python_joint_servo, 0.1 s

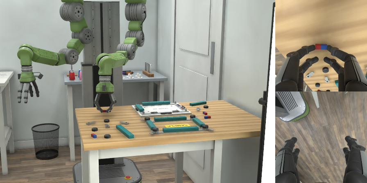R joints 50 -28 62 71 130 134 103, 307 -465 73, 0 1 -100, 92 -38 -1, 126, tips 18 -74 147, 18 74 147, -18 74 147, -18 -74 147. L joints -32 6 49 37 30 -102 -42, 518 -70 33, 12 -3 -99, 27 96 0, 28, tips 19 21 147, 18 -23 146, -18 -15 144, -18 15 144. Torso joints 759. Base. Camera 2313 -312 509, -95 22 -20, 23 97 0
right.servo_j([0.869, -0.490, 1.091, 1.243, 2.272, 2.344, 1.795])
right.gripper.move(0.126)
right.move_thumb(0.018, -0.074, 0.147)
right.move_index(0.018, 0.074, 0.147)
right.move_middle(-0.018, 0.074, 0.147)
right.move_ring(-0.018, -0.074, 0.147)
left.servo_j([-0.565, 0.099, 0.853, 0.652, 0.519, -1.787, -0.726])
left.gripper.move(0.028)
left.move_thumb(0.019, 0.021, 0.147)
left.move_index(0.018, -0.023, 0.146)
left.move_middle(-0.018, -0.015, 0.144)
left.move_ring(-0.018, 0.015, 0.144)
torso.move(0.759)
base.move(0.000, 0.000, 0.000)

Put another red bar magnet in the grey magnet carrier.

right.servo_j([0.869, -0.492, 1.092, 1.245, 2.272, 2.345, 1.796])
left.servo_j([-0.497, -0.008, 0.956, 0.730, 0.587, -1.886, -0.855])
left.gripper.move(0.013)
left.move_thumb(0.019, 0.017, 0.145)
left.move_index(0.018, -0.017, 0.145)
left.move_middle(-0.018, -0.018, 0.145)
left.move_ring(-0.018, 0.018, 0.145)
